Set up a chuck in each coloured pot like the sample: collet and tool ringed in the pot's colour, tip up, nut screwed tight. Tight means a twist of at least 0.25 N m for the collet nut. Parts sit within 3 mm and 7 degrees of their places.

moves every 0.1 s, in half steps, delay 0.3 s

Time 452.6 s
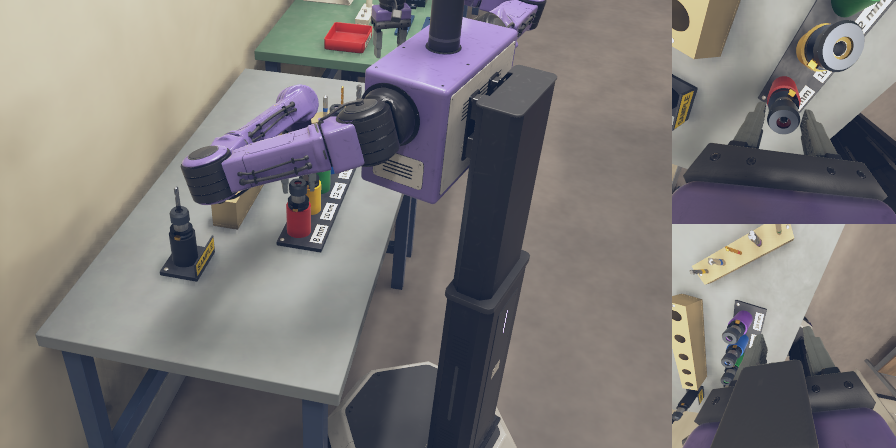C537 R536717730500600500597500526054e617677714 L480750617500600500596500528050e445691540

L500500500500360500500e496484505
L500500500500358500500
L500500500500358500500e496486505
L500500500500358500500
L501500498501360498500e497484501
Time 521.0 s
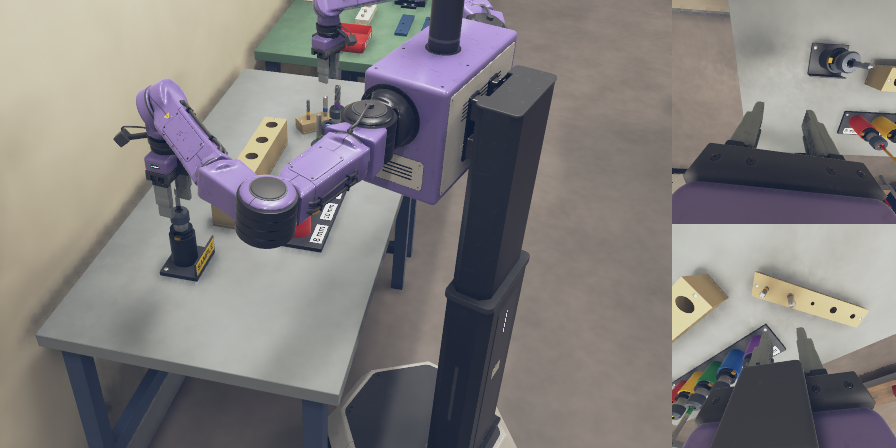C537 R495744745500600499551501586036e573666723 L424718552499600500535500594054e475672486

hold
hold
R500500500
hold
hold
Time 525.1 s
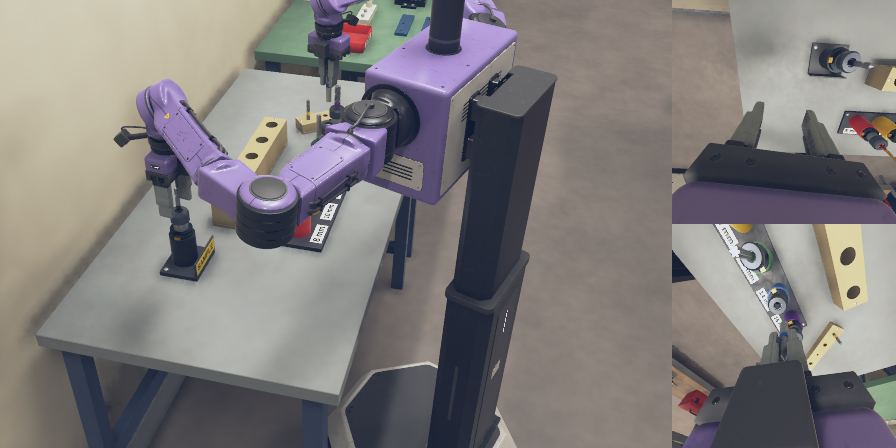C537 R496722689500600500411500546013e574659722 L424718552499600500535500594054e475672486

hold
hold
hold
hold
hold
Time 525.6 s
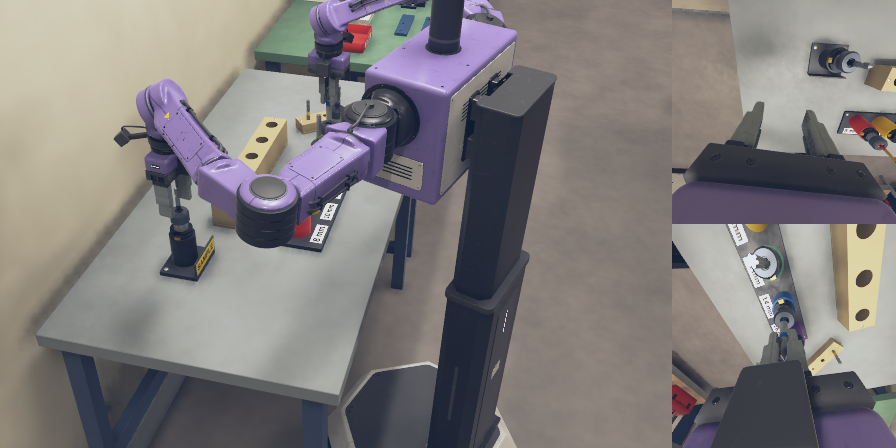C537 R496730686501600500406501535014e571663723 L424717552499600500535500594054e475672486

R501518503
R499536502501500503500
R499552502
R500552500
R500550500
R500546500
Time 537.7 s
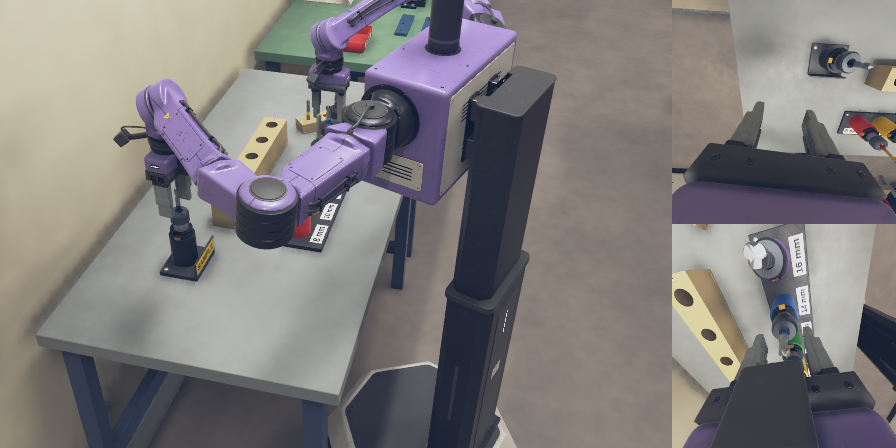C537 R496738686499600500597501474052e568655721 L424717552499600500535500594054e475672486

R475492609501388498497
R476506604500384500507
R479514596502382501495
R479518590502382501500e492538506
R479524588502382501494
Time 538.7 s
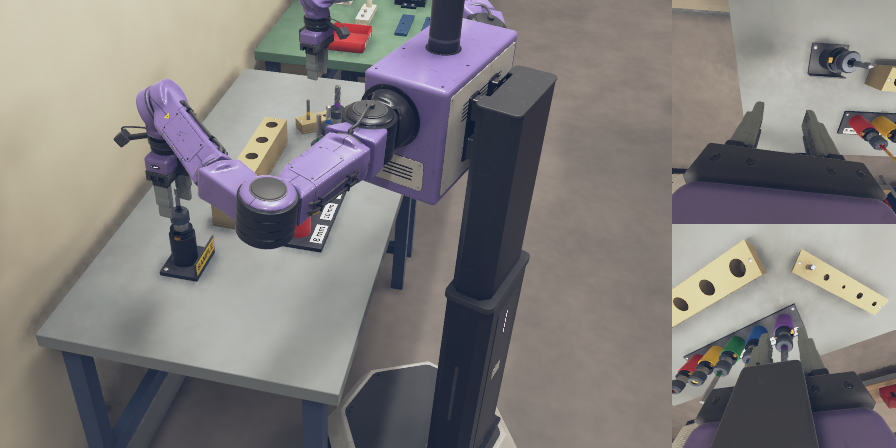C537 R488729722500600500540500592038e571663723 L424718552499600500535500594054e475672486

R483570570502382501500
R484586564502384501500
R487590550501396503503e469554491
R492586533501416503500e478554491
R495564515501444503496e485538493
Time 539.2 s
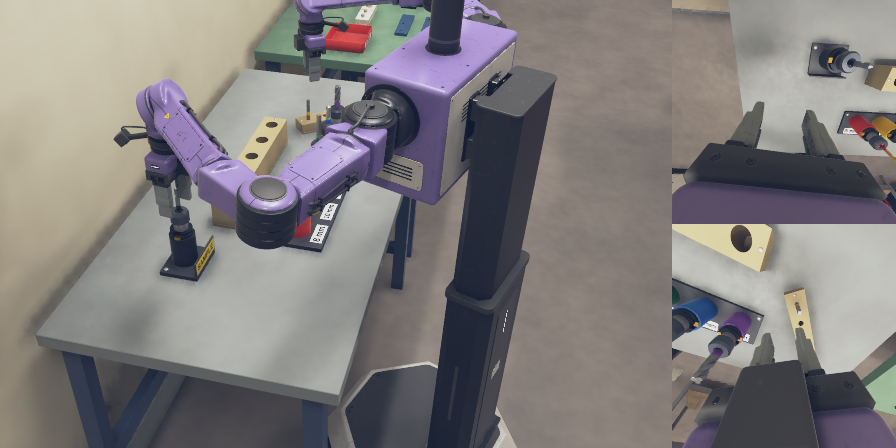C537 R483739739500600500455501589033e564672722 L424717552499600500535500594054e475672486

R498538506502470501500e491520495
hold
hold
hold
hold
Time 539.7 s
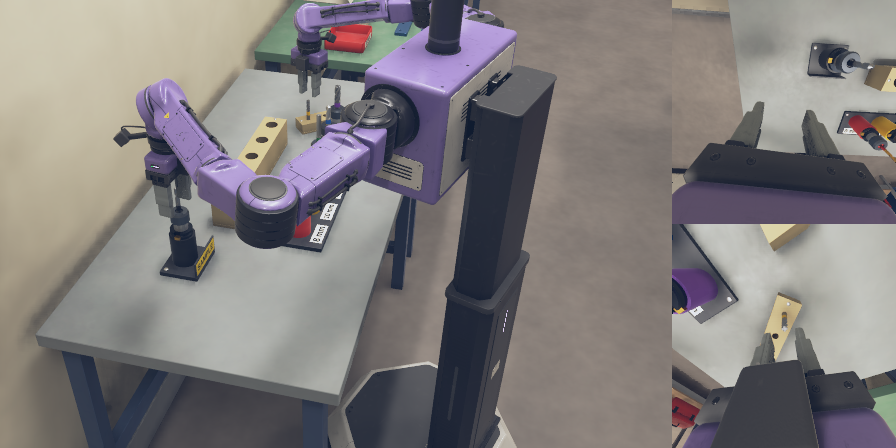C537 R482755746500600499414500551032e559681720 L424717552499600500535500594054e475672486

R497530497500500500496
R493560496500500500492
R494578494
R495568496
R498544499
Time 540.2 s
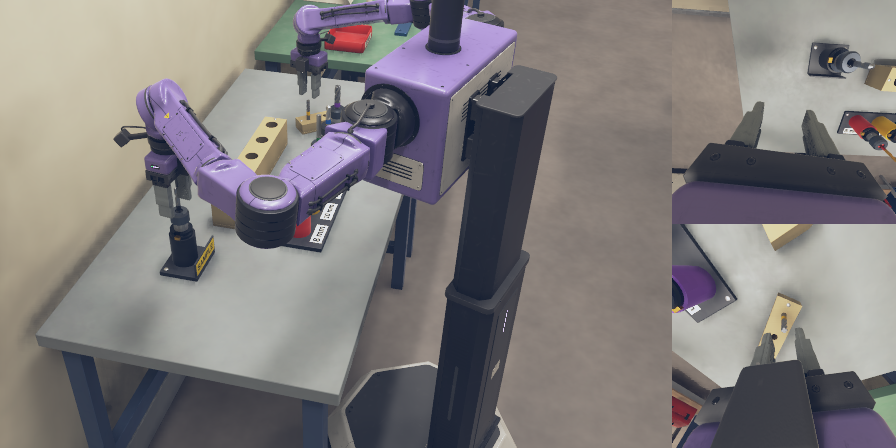C537 R482756746500600500413500550028e559681720 L424718552499600500535500594054e475672486

R500524500501500503476
hold
hold
hold
hold
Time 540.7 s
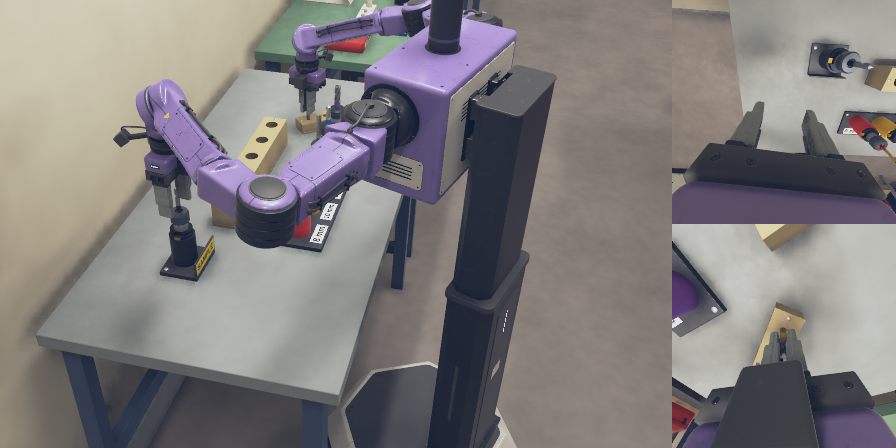C537 R480769745500600500413500550010e555686718 L424718552499600500535500594054e475672486

hold
R499506502500500500500
hold
R500500500500498500500
R500470500500490500500
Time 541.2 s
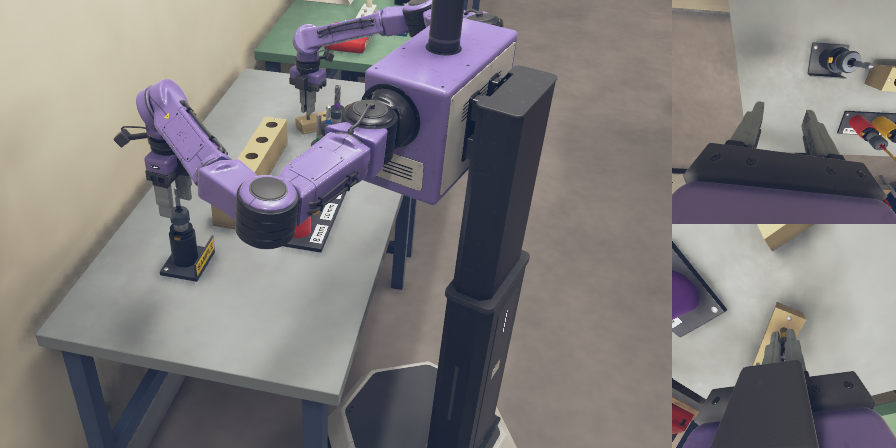C537 R481769745500600500413500550009e555686718 L424718552499600500535500594054e475672486

R500434500500476500500e519476512
R499390502500460500500e527462515
R500366494500446500500e527456515
R502362459500438500500e535452515
R504372418500436500500
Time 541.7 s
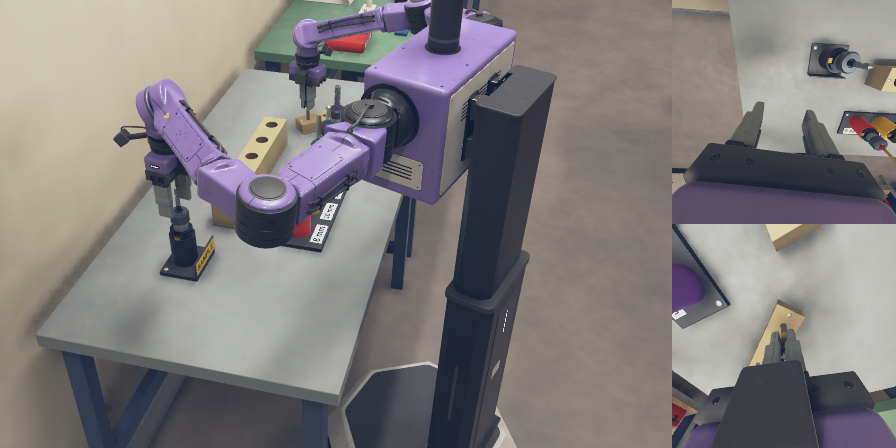C537 R481763745500600500409500542009e557684719 L424718553500600500535500594054e475672486

R506390387501436498500
R507400375499436497500
R508412371499434497500
R508420366499434497500e502476501
R507430362499434497500
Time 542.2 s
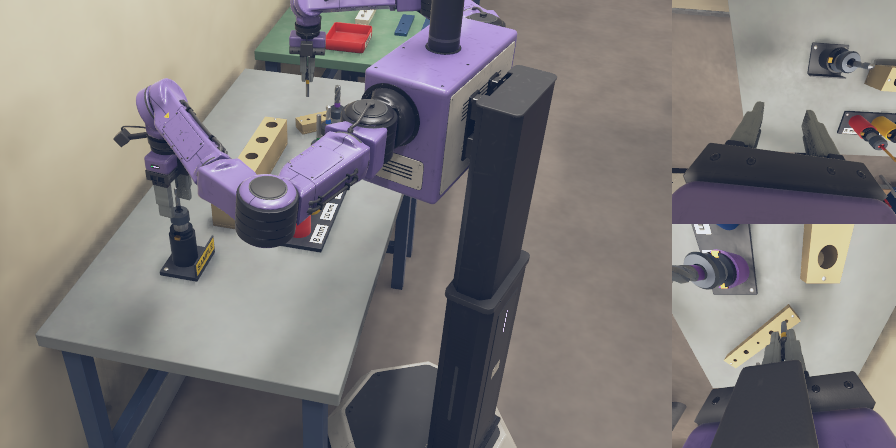C537 R481736732499600501400499500009e564675722 L424717552500600500535500594054e475672486

R508436360499436497500
R507442356498436499500
R507448354500434500500
R509456350500434500500e456482486
R509464350500434500500
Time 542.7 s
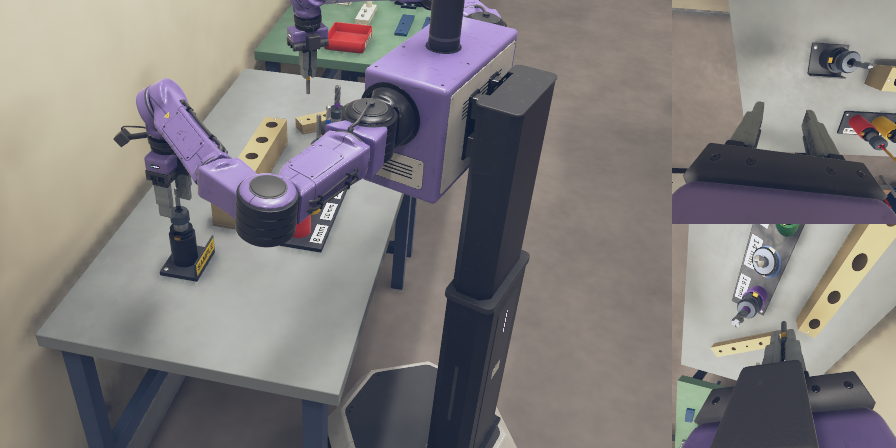C537 R482721703500600500411500454009e565669722 L424717552499600500535500594054e475671486

R507474347499436497500
R507484347499436497500
R507502347498436499500e416500460
R508522352500434500500e417518458
R508554366500436500500e419544456
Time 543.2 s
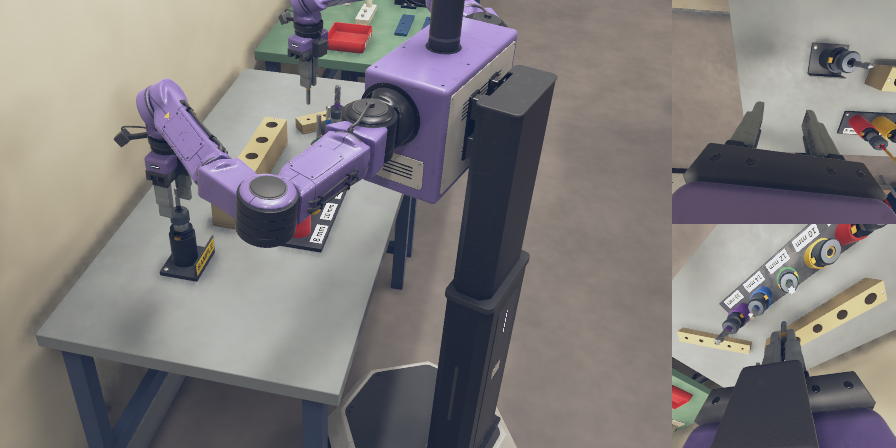C537 R484713672500600501443500418009e555664719 L424717552499600500535500594054e475671486

R507580389500438500500e431562460
R504588426497448501500
R502578459497460501500
R502552486497476501500
hold
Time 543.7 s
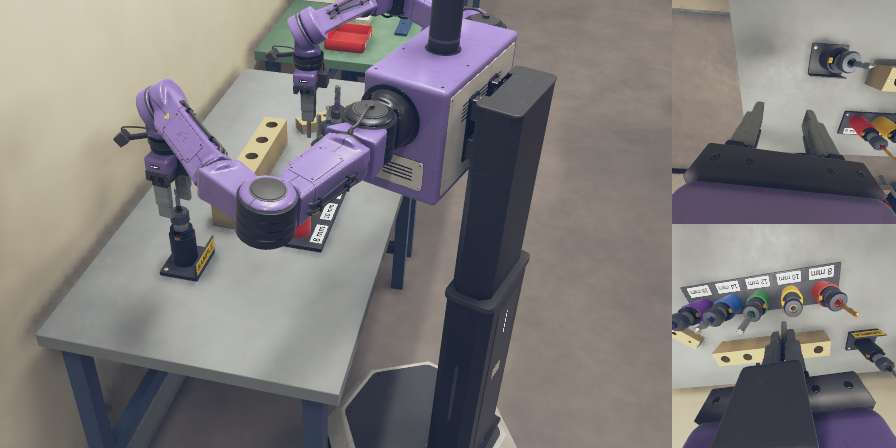C537 R485722643500600501486501401009e538668710 L424717552499600500535500594054e475672486

R502508501
hold
hold
R498516499
R497532501
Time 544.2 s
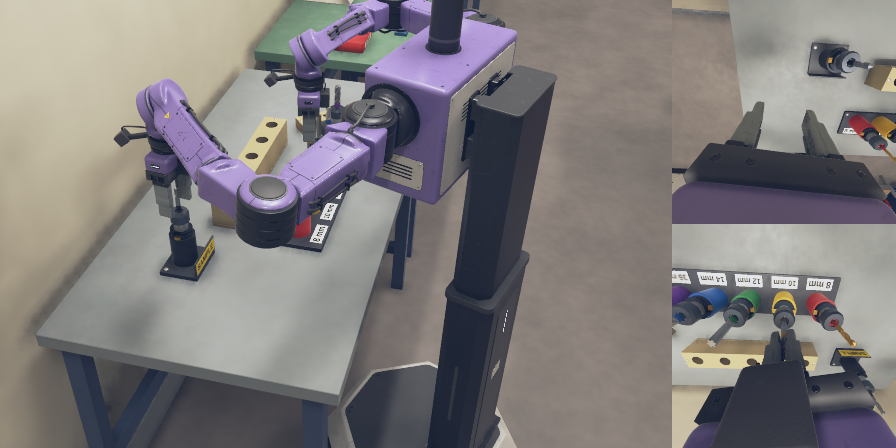C537 R486730640500600500500500400009e535676708 L424717552499600500535500594054e475672486

R498546499e499534496
R498548499e501536496
R500548500e503536497
R502542501e503528497
R502530501e504520499
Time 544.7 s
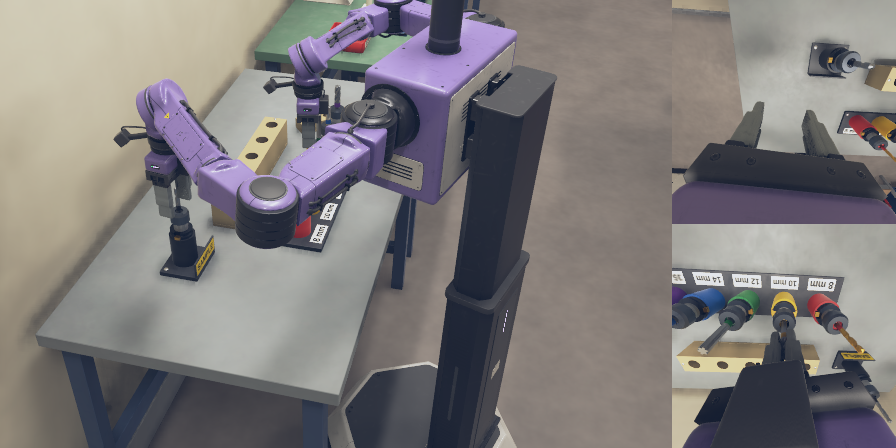C537 R485735640500600500500500400009e535679708 L424718552499600500535500594054e475672486

hold
hold
hold
R500500500500500500540
R500500500500500500540
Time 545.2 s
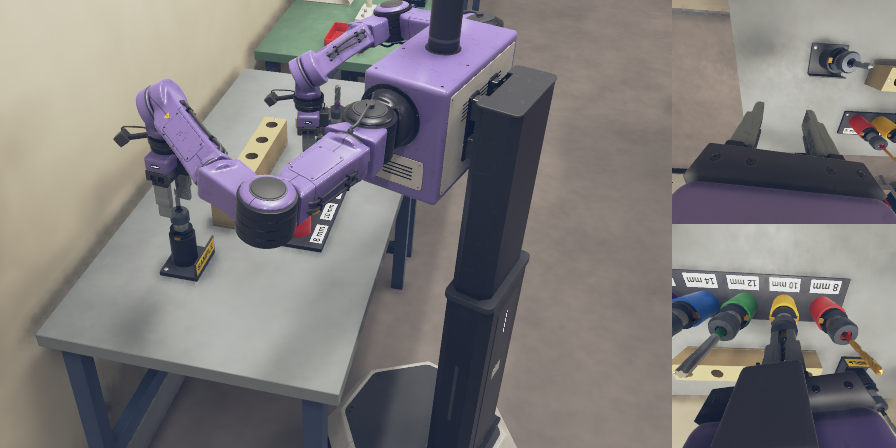C537 R485742640500600500500500400009e536685707 L424717552499600500535500594054e475672486

R500500500500500500536
hold
hold
hold
R500502500500492500500
R500514500500454500500
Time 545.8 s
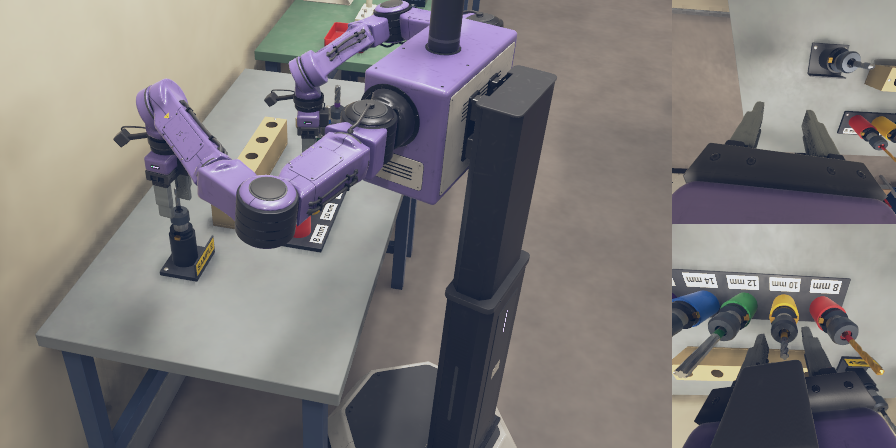C537 R485742640500600500500500400049e536685707 L424718552499600500535500594054e475672486

R499528502500412500500e506542494
R499540502500380500500e511558491
R499542502500374500500e512560489
R500530500500404500500e509540492
R500516500500440500460
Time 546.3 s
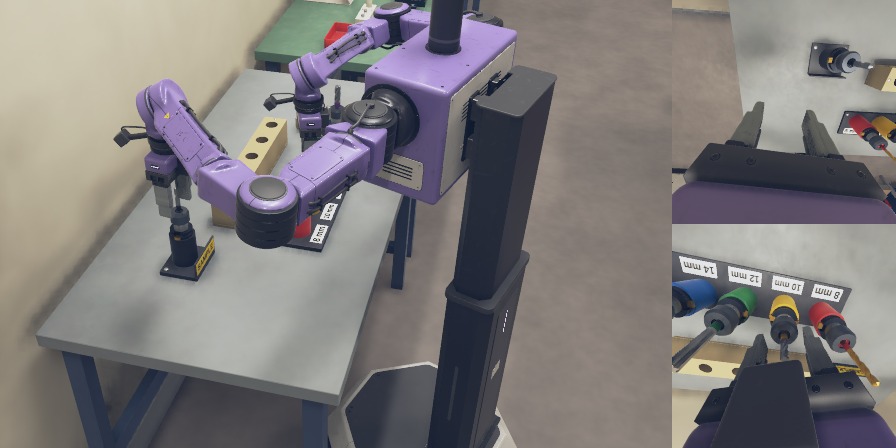C537 R485744640500600500522500402053e536687707 L424718552499600500535500594054e475672486

R500502500499476502460
R499500502501492503460
hold
R497500501500508500500
R497500501500546500500e497492501
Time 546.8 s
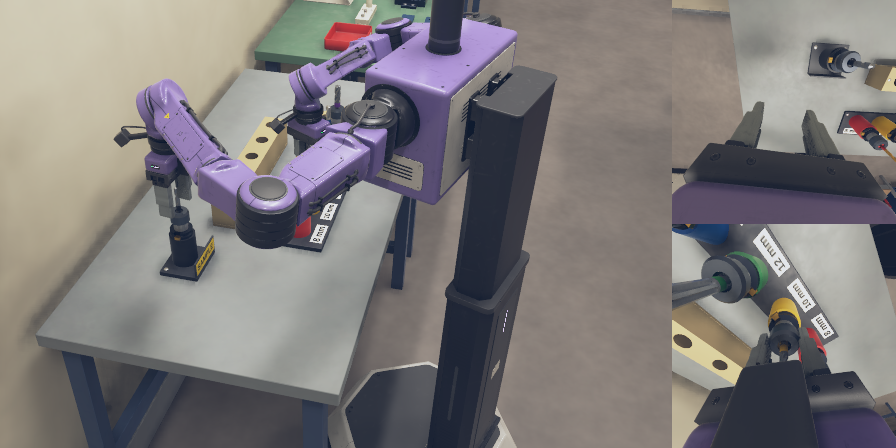C537 R485750640500600500576500434041e538695706 L424717552499600500535500594054e475672486

R499500502500590500500
R499500502500626500500e494476505
R499500502500638500500
R499500502500640500500e494474505
R499500502500640500500
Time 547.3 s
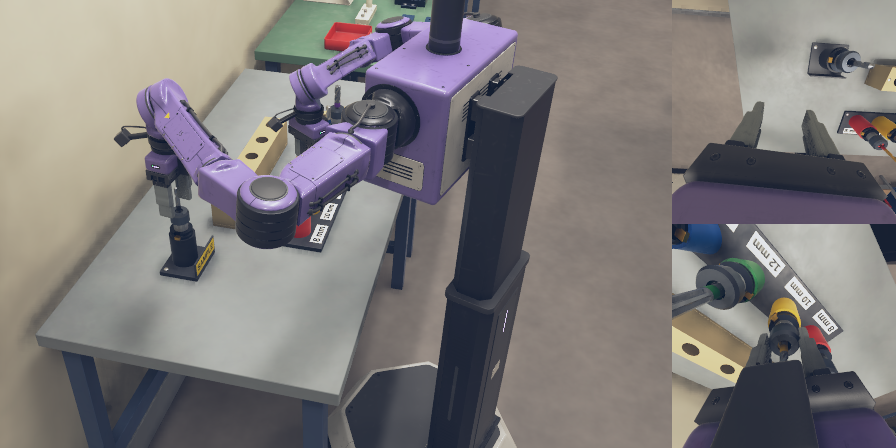C537 R485750640500600500561500420041e537694706 L424717552499600500535500594054e475672486

R499500502500640500500e493474502
R497500501500640500500
R497500501500640500500e492474500
R497500501500640500500e492472500
R499500502500640500500
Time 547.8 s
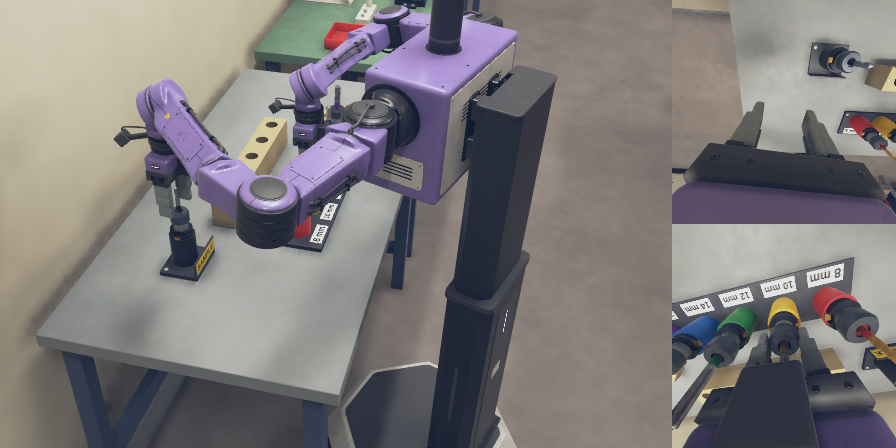C537 R485750640500600500464500407041e536687707 L424717552499600500535500594054e475672486

R497500501502640501500e494472500
R497500501502640501500
R497500501502640501500e492470498
R497500501500640500500e491468495
R497500501500640500500e494468498
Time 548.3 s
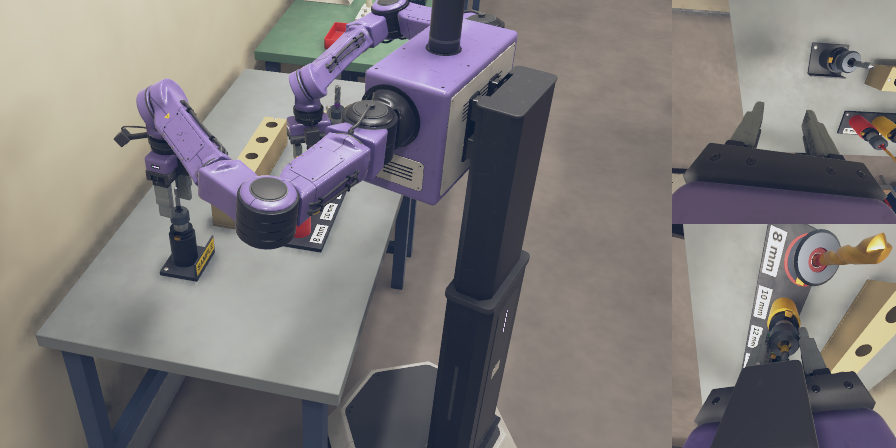C537 R485750640500600500401500484041e534681707 L424717552499600500535500594054e475672486

R497500501502638501500e493470496
R497500501502638501500
R497500501502640501500e495466496
R497500501501640503500
R497500501502640501500e492466491
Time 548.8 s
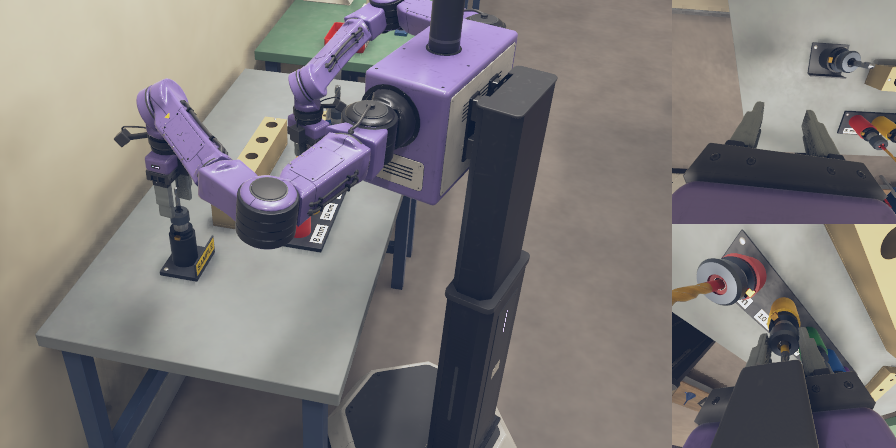C537 R485750640501600500435500576041e533675706 L424718552499600500535500594054e475672486

R497500501502636501500
R497500501502624501500e494470492
R497500501502608501500
R497500501502596501500e497478495
R497500501500592500500
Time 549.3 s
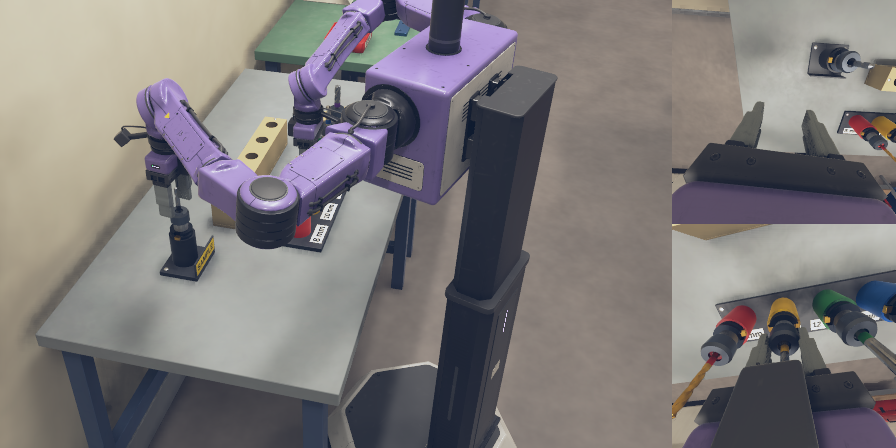C537 R485750640501600500532500595041e531667704 L424717552499600500535500594054e475672486

R497500501500590500500e495476490
R497500501500586500500
R497500501502562501500e496484492
R500498500502534501500
hold
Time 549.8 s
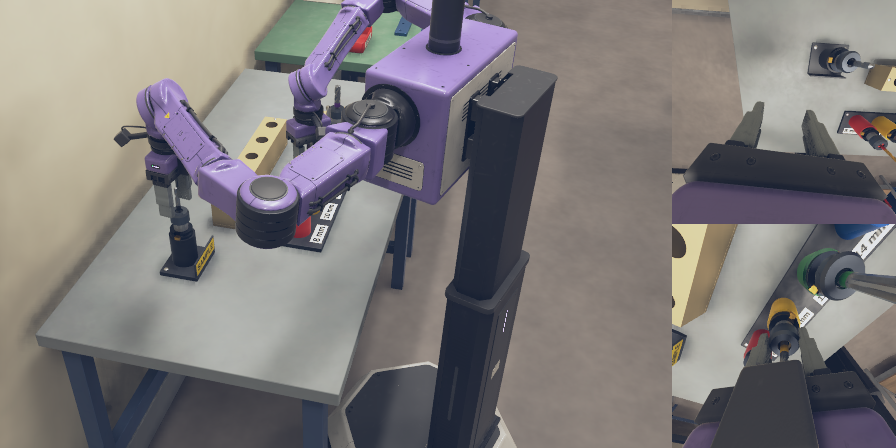C537 R485750640500600500587500549041e530662702 L424717552499600500535500594054e475672486

hold
hold
R499498497498502499515
R499498497498502499511
R500500500
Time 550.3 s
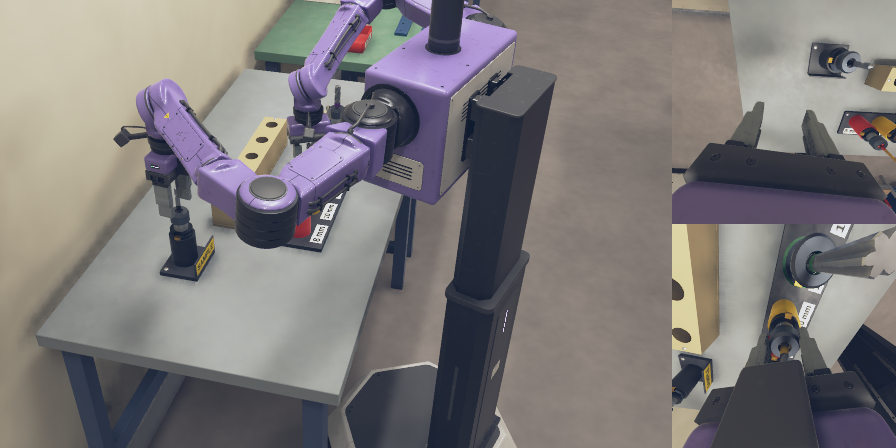C537 R485750640500600501597500523042e530660702 L424718552499600500535500594054e475672486

R500502500500500500500
hold
hold
hold
hold
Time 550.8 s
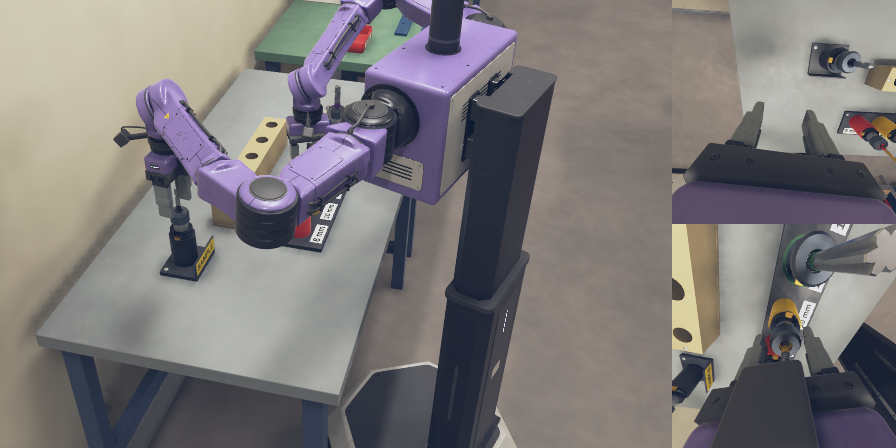C537 R485750640500600500597500522053e530660702 L424718552499600500535500594054e475672486

hold
R502500501500470500500
R502498501500442500500e504516508
R502498501500418500500
R500500500500416500500e507526513
R499500502500434500500
R500500500500458500460
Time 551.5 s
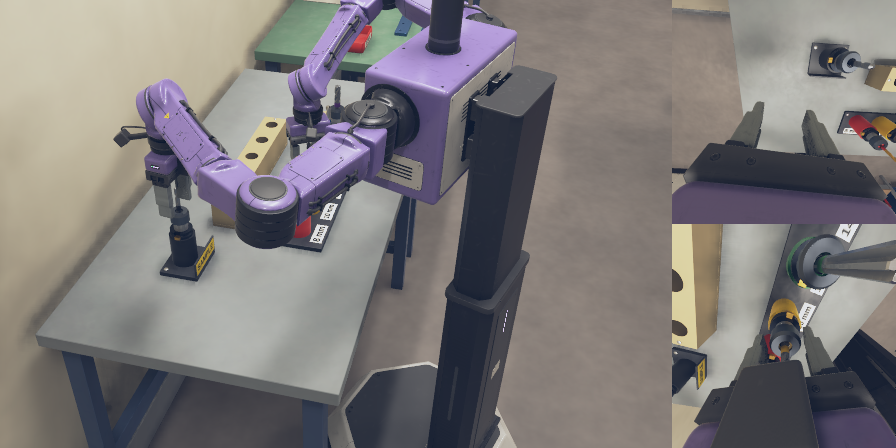C537 R485750640500600500593500536053e530660702 L424718552499600500535500594054e475672486

R499500502500482500460
R500500500500494500460
R500500500500500500490
R500500500500504500490
R500500500500530500490
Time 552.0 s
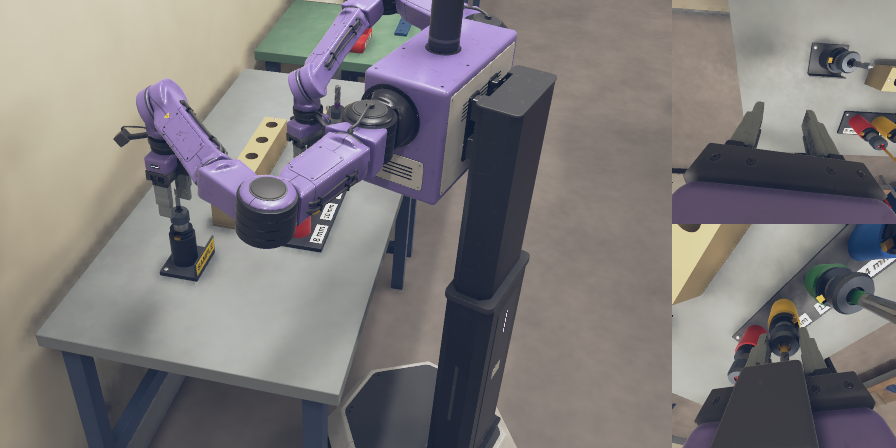C537 R485750640500600500569500572042e531664703 L424717552499600500535500594054e475672486

R500500500500558500500e497486495
R500500500500580500500
R500500500500582500500e495482490
R500500500500560500500
hold
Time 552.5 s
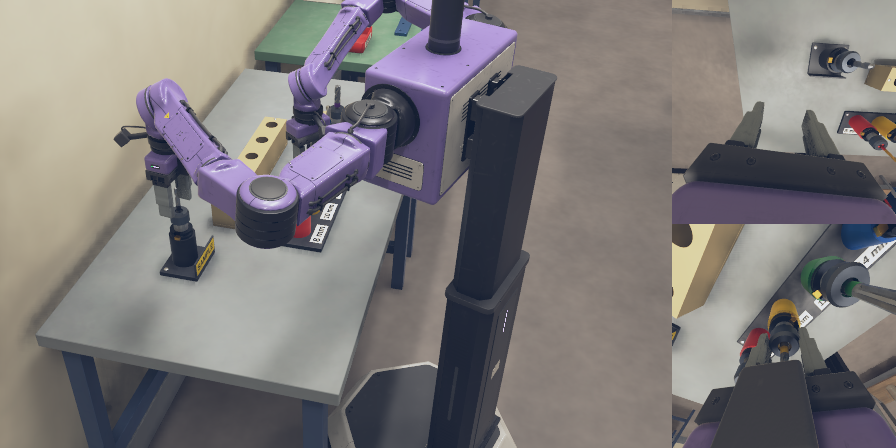C537 R485750640500600500582500557042e530663703 L424717552499600500535500594054e475672486

hold
hold
hold
R498500499500502500514
R498500499500502500510
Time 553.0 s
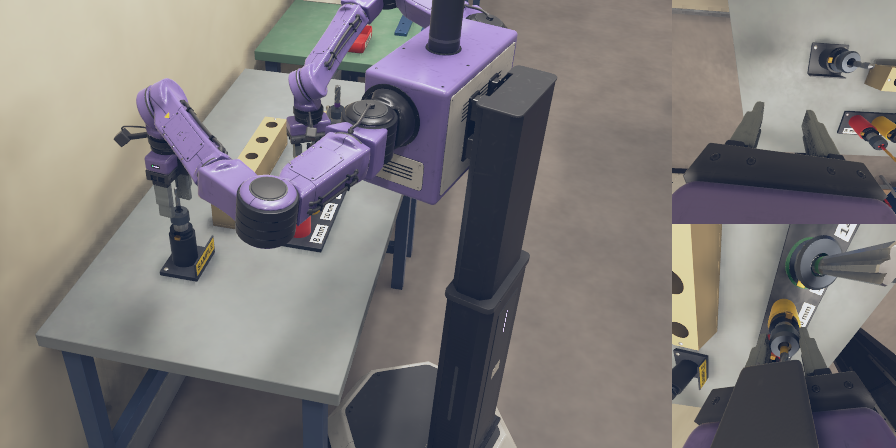C537 R485750640500600500596500529042e530660702 L424717552499600500535500594054e475672486

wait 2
R502500501
hold
R502482501
R500452500e511474504
R500412500e520452504
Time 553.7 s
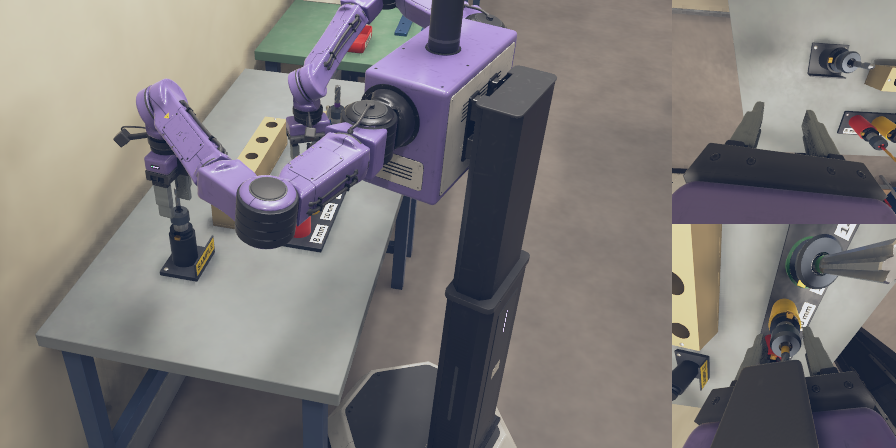C537 R485750640500600500596500528052e530660702 L424718552499600500535500594054e475672486

R501380498e528438504
R516364495500484500504e536432505
R543364484500456500500e543438509
R568376469501426498515e541450510
R582390450501408498500e529462503
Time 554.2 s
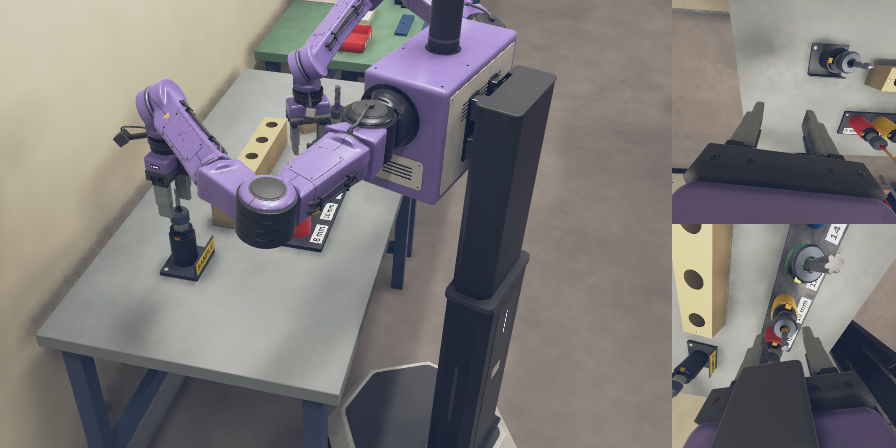C537 R485735640500600500596500528052e533653703 L424718552499600500535500594054e475672486

R578416443503408499509e510474495
R568446443501420498500e497486489
R568474464501430498500e502500501
R584494492501432498500e522514524
R596502515501436498500e538522539
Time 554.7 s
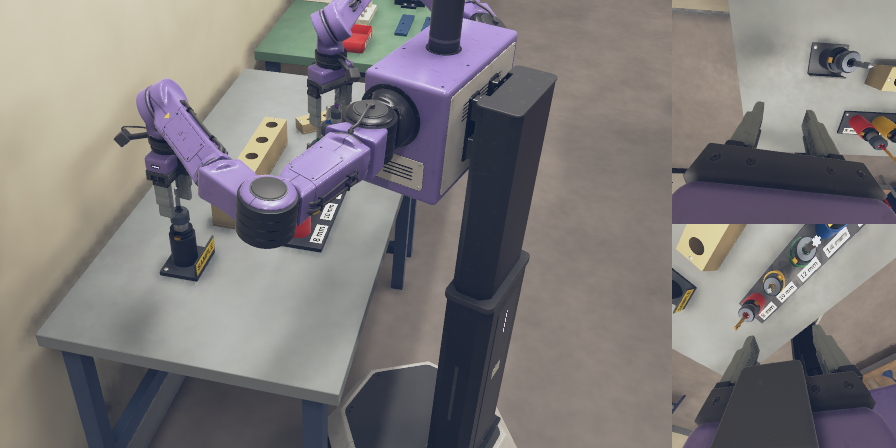C537 R499711632499600500568500573079e540643704 L424717552499600500535500594054e475672486

R591506524500448500500e544522541
R567506521501466498505
R536504511501482498500
R511502504501494498497
hold
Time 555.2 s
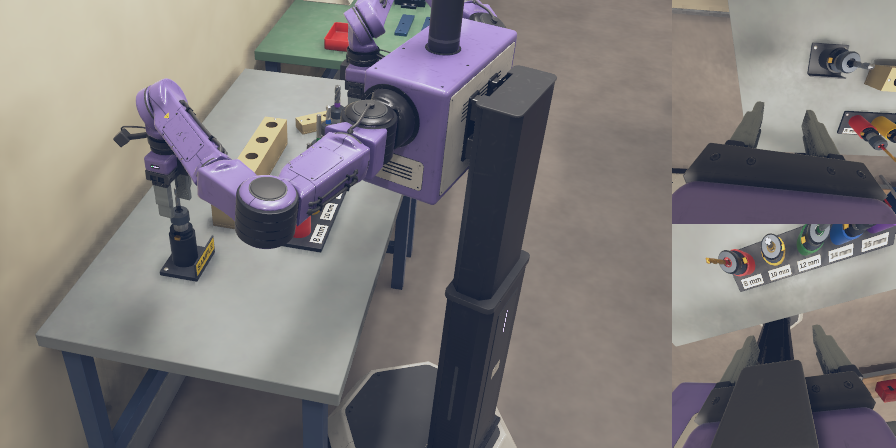C537 R516710631499600500529500596079e545645708 L424717552499600500535500594054e475672486

R498500499
hold
hold
hold
hold
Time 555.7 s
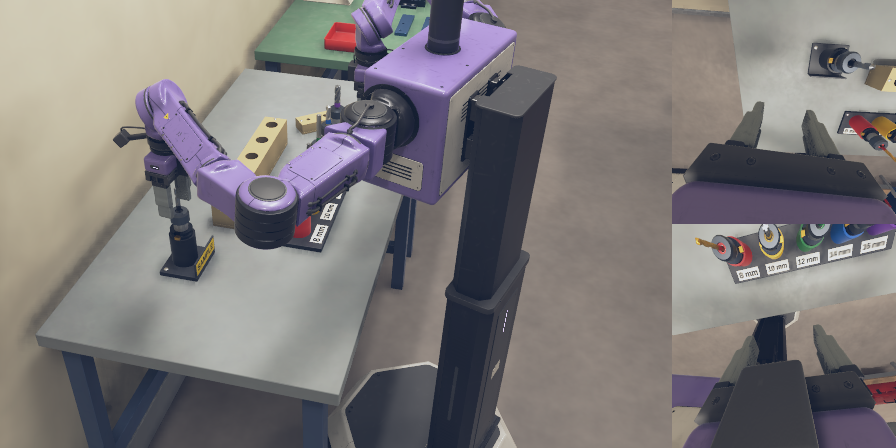C537 R519710632500600501524500597080e548646710 L424718552500600500535500594054e475672486

hold
hold
hold
hold
hold
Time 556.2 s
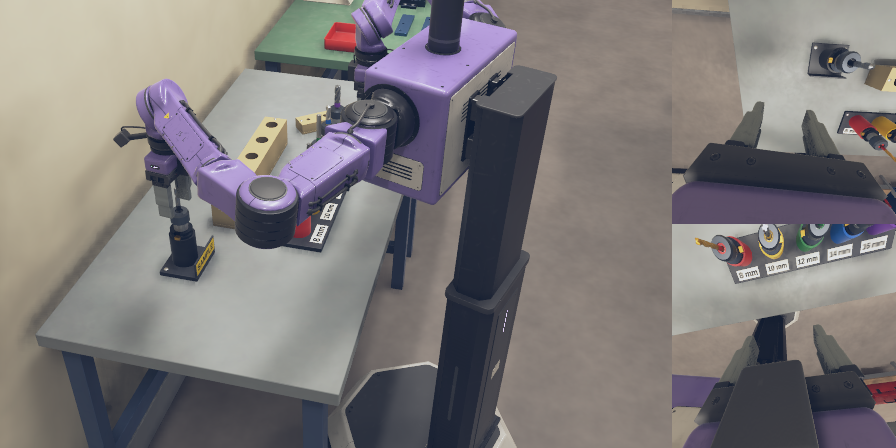C537 R519710632500600501524500597080e547646710 L424718552499600500535500594054e475672486

hold
hold
hold
hold
hold
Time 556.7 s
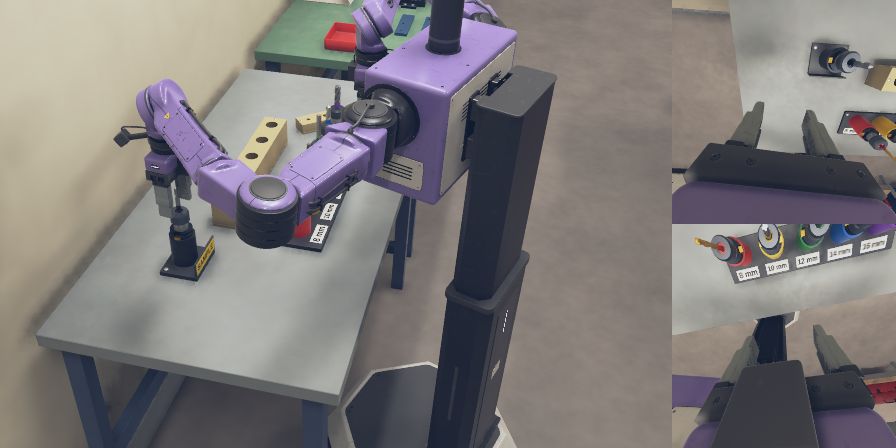C537 R519710632500600501524500597080e547646710 L424718552499600500535500594054e475672486

hold
hold
hold
hold
hold
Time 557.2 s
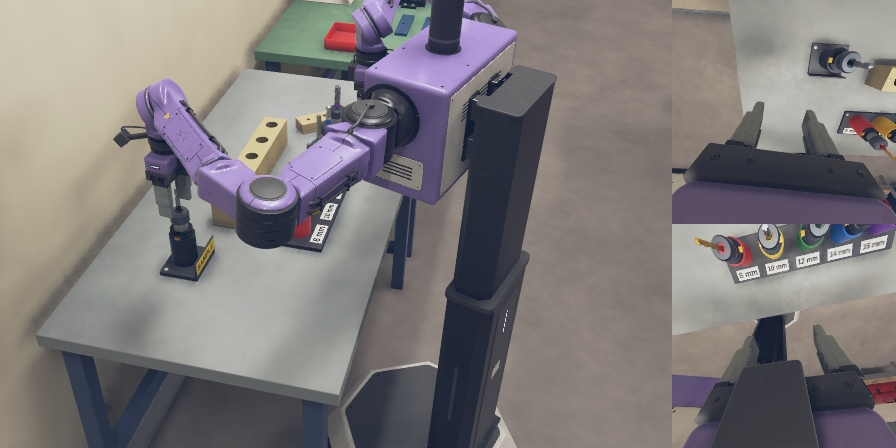C537 R519710632500600501524500597080e547646710 L424718552499600500535500594054e475672486

done
